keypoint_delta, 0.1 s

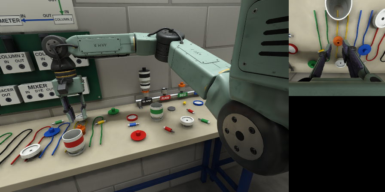R -271 232 449, 1 100 0, -97 1 -26, 32. Base. Camera 316, -2 35 93, 100 7 0

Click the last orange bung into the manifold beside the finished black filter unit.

R494501497499500499499500500 B500500500
